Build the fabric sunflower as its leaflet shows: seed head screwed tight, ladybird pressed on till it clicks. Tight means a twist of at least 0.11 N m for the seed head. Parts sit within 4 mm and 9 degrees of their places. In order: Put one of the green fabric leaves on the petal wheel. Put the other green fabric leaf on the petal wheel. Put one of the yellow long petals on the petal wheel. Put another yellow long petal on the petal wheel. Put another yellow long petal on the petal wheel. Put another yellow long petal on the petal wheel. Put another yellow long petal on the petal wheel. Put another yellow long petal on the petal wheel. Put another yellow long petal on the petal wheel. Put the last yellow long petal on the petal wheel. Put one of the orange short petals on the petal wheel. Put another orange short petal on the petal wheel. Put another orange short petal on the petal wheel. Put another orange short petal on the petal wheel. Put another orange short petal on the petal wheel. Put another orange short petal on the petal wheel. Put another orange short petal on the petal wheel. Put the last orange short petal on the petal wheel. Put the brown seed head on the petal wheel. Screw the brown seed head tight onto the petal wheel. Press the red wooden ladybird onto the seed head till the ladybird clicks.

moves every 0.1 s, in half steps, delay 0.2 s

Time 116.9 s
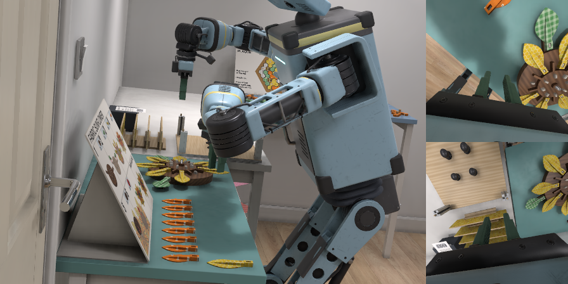C513 R482598833500600500507500400029e536545889 L516630723500600501432499574028e520584645

L511500390500426500500
L511502392500426500500
L511500390500428500500
L511500390500428500500
L511500392500426500500
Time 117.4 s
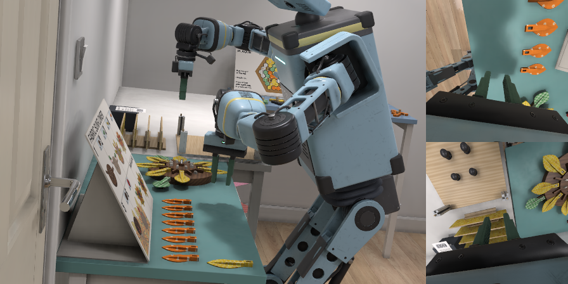C513 R482598833500600500507500400029e536545889 L519630692500600501401500512028e546578619

L509500391500426500500
L509498389500426500500
L511500390500428500500
L511500390500430500500
L510498387500430500500
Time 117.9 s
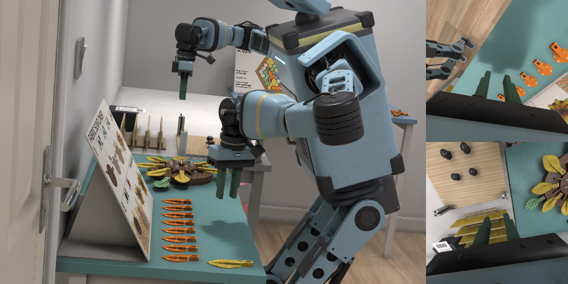C513 R482598833500600500507500400029e536545889 L522630661500600500417500445028e574560606

L511498386500432500500
L511500386502436501500e551462506
L511500384502438501500
L511500384500442500500
L512508388500450500500
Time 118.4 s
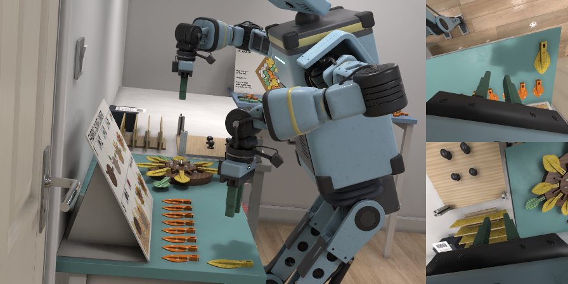C513 R482598833500600500507500400029e536545889 L525630627500600500474500403028e594542606

L508524399500460500500
L507538422500474500500
L504544457498488499500
L501534485
L500518500
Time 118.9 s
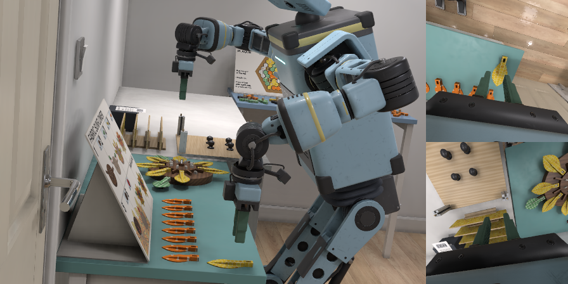C513 R482598833500600500507500400029e536545889 L528636601500600501512501401028e594542606

hold
hold
hold
hold
L500516500500502500500
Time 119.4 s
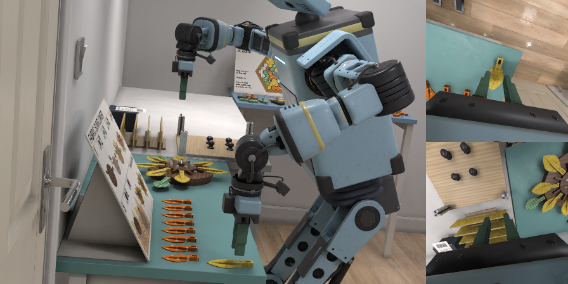C513 R482598833500600500507500400029e536545889 L528640600500600500512500401028e593543606

L499532502500504500500
L499534502
L500526500
L500514500
hold
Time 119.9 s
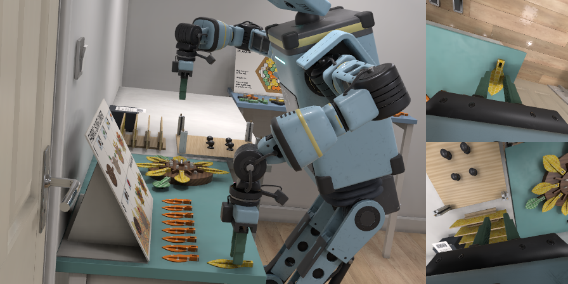C513 R482598833500600500507500400029e536545889 L528646600500600500510500401028e591546606

hold
L500500500500500500478
hold
hold
hold
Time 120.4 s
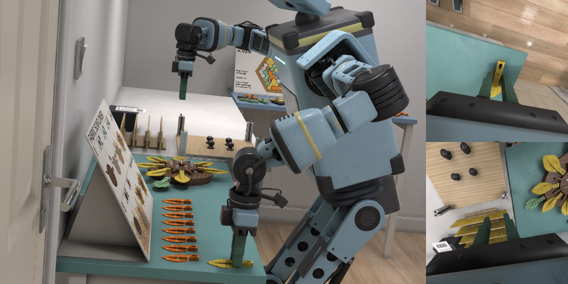C513 R482598833500600500507500400029e536545889 L528647601500600500510500401012e590546606

L500494500
L500472500500502500500
L499446504500510500500
L497424527500532500500
L494418557500556500500e532478506
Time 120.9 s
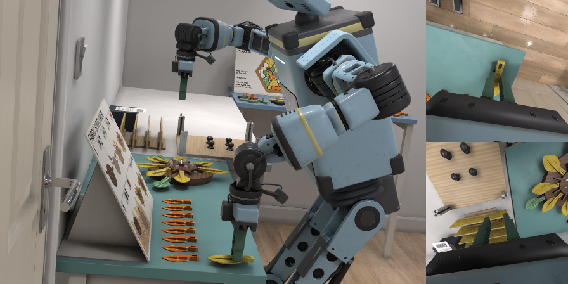C513 R482598833500600500507500400029e536545889 L528643600500600500509500400011e591545606

L491442585500570500500
L486474605501576498500
L484492611499580497500
L483498608500582500500
L484500604500582500500
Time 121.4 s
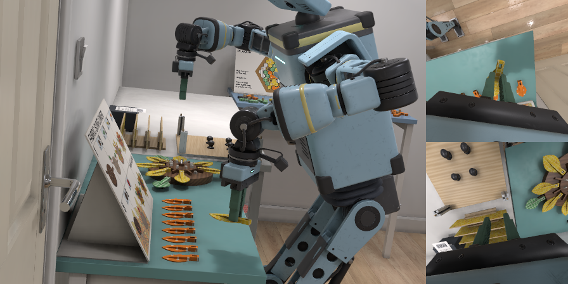C513 R482598833500600500507500400029e536545889 L525628624500600500445500416011e594542606

L485502602500584500500
L485502601500586500500
L486502599500586500500
L487502597500586500500
L485500596500586500500e422558514
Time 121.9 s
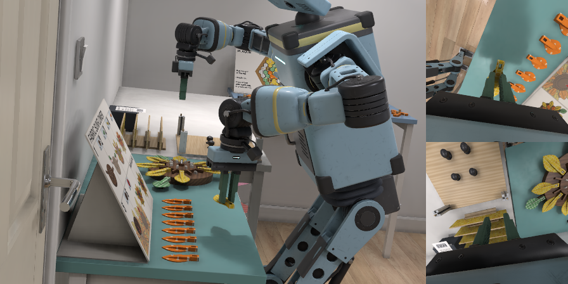C513 R482598833500600500507500400029e536545889 L521628652500600500401500483011e579554605

L485500596498586499500e413558522
L485500596498586499500e408558530
L487500597500586500500
L487500597500586500500
L487500597500586500500
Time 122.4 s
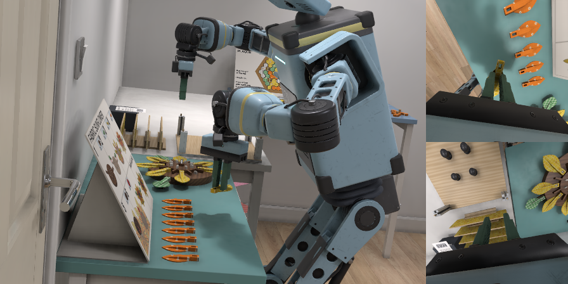C513 R482598833500600500507500400029e536545889 L517628676500600500416500555011e561567610

L484500598500584500500
L483500602500584500500
L484500604500584500500e407520583
L485500607500582500500
L485500609500580500500
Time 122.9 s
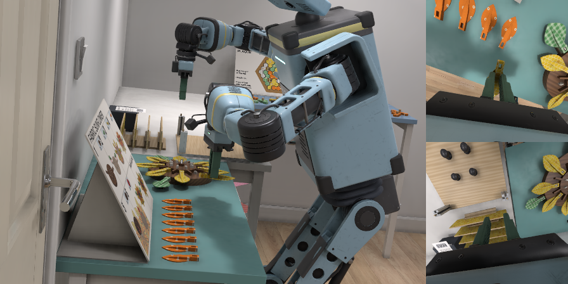C513 R482598833500600500507500400029e536545889 L513628704500600500483500599011e535580627

L483500614502576501500
L482502616502572501500
L485512609500560500500
L485524596500544500500
L489532564502524501500
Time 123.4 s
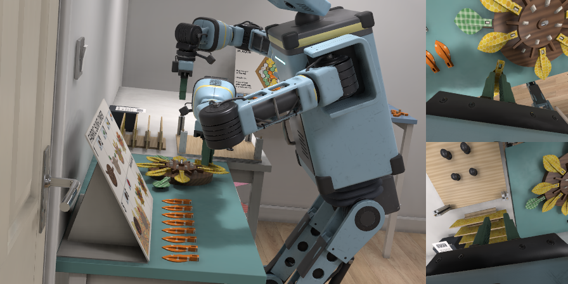C513 R482598833500600500507500400029e536545889 L508629737500600499557500582011e510582661

L495534528
L500524506
hold
L500500500
hold
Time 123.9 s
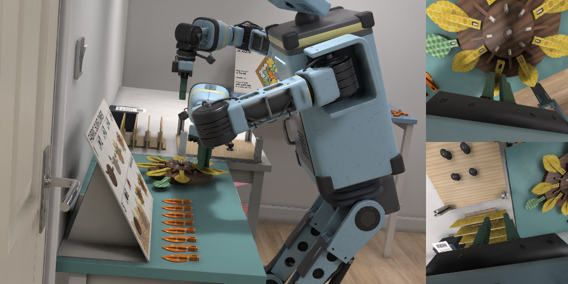C513 R482598833500600500507500400029e536545889 L507636746500600500566500576011e509585669

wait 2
L500502500
L500508500
L501512498
L501512498
L500510500
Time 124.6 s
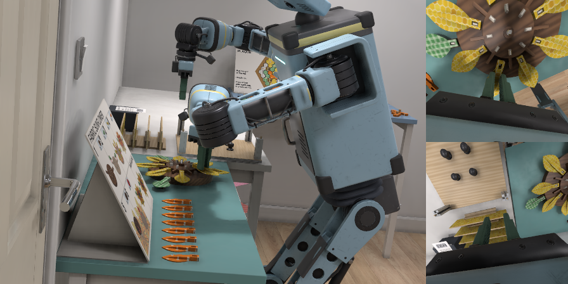C513 R482598833500600500507500400029e536545889 L507637746500600500565500576011e509585669

L500510500
L500512500
L500512500
L500512500
L500510500
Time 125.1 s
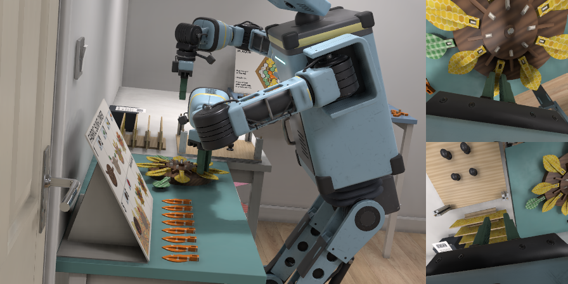C513 R482598833500600500507500400029e536545889 L507640746500600500565500576011e510587669

L500506500
hold
hold
L500500500
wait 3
L500500500500500500517
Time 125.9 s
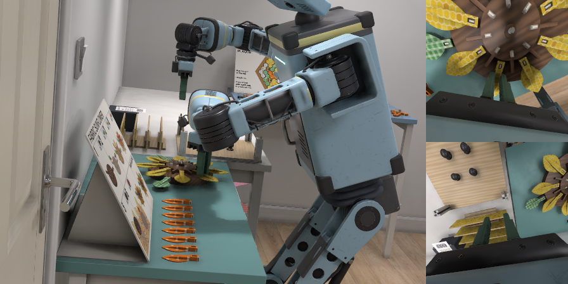C513 R482598833500600500507500400029e536545889 L507641746500600500565500576011e510587669

hold
hold
hold
L499492497
L497474495500496500500
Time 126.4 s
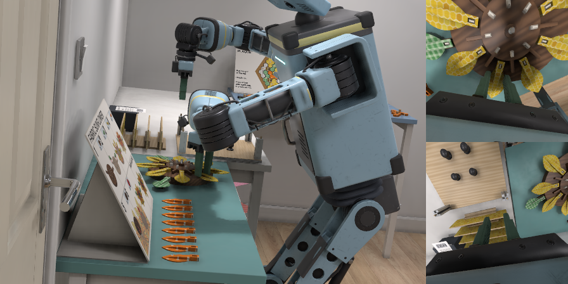C513 R482598833500600500507500400029e536545889 L507641746500600500565500576028e510587669

L496462486500480500500
L494464473500448500500
L489470463500424500500
L488480460500414500500
L490490461500412500500e513502466
